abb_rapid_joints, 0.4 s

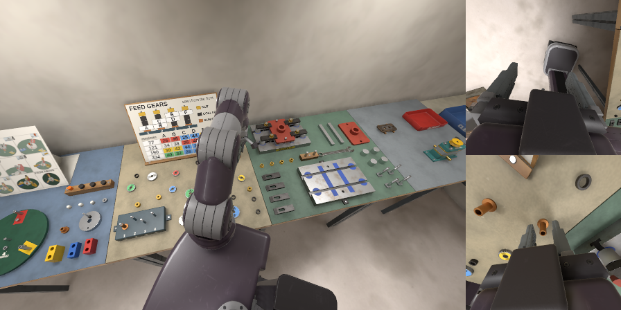R joints 84 53 24 75 0 28 -73, 108 -634 32, 0 0 -100, -18 -98 0, 34. L joints 18 15 8 124 0 33 -18, 356 282 237, 0 0 -100, 0 -100 0, 94. Torso joints 821. Base. Head -72 54. Camera -37 -72 826, 18 -55 -81, -95 -30 0
T_ROB_R: MoveAbsJ [83.9,53.1,24.3,74.7,0.0,28.0,-73.3], vmax, fine, tool0;
T_ROB_R: g_MoveTo 33.7;
T_ROB_L: MoveAbsJ [17.8,15.0,8.1,124.2,0.1,32.7,-17.9], vmax, fine, tool0;
T_ROB_L: g_MoveTo 94.0;
Set_torso [820.8];
Set_base [0.0,0.0,0.0];
Set_head [-72.3,54.4];

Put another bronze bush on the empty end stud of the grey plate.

T_ROB_R: MoveAbsJ [83.9,53.6,24.5,74.4,0.0,27.5,-73.3], vmax, fine, tool0;
Set_base [0.1,0.0,0.0];
